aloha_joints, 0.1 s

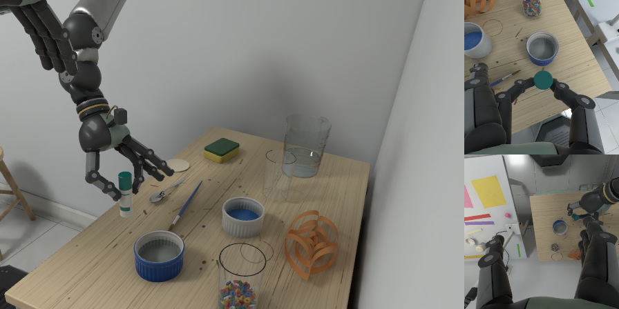R joints 143 14 -128 87 -74 52 62, 545 -124 357, 0 0 -100, 0 100 0, 126, tips 0 -75 145, 23 74 147, 0 74 147, -23 74 147. L joints 110 25 -123 115 -41 -30 -122, 593 25 109, 59 -27 -76, -42 -91 0, 19, tips 0 20 144, 23 -89 140, 0 -17 146, -23 -89 140. Torso joints 682. Camera 979 -476 514, -30 84 -46, 92 37 8
[1.917, 0.429, -2.140, 2.014, -0.715, -0.516, -2.126, 0.15, 0.000, 0.020, 0.144, 0.023, -0.089, 0.140, 0.000, -0.017, 0.146, -0.023, -0.089, 0.140, 2.504, 0.243, -2.234, 1.510, -1.295, 0.911, 1.083, 1.00, 0.000, -0.075, 0.145, 0.023, 0.074, 0.147, 0.000, 0.074, 0.147, -0.023, 0.074, 0.147, 0.682]

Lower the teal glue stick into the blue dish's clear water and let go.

[1.911, 0.386, -2.113, 1.860, -0.689, -0.401, -2.213, 0.03, 0.000, 0.012, 0.142, 0.023, -0.085, 0.142, 0.000, -0.004, 0.142, -0.023, -0.085, 0.142, 2.502, 0.242, -2.236, 1.507, -1.295, 0.911, 1.081, 1.00, 0.000, -0.075, 0.145, 0.023, 0.074, 0.147, 0.000, 0.074, 0.147, -0.023, 0.074, 0.147, 0.682]
